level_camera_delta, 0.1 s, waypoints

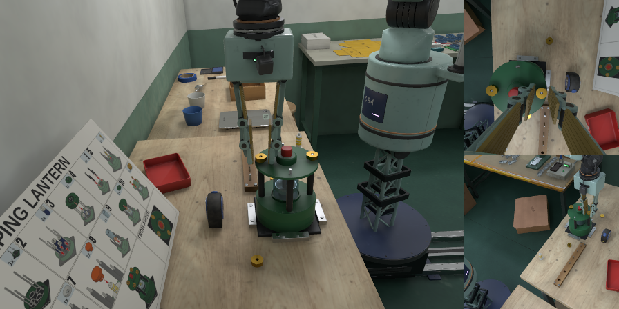R 40 345 616, 0 100 0, -100 0 8, 31. Base. Camera 525, -3 49 87, 100 6 0

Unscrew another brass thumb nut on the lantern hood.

R500500500500560499500
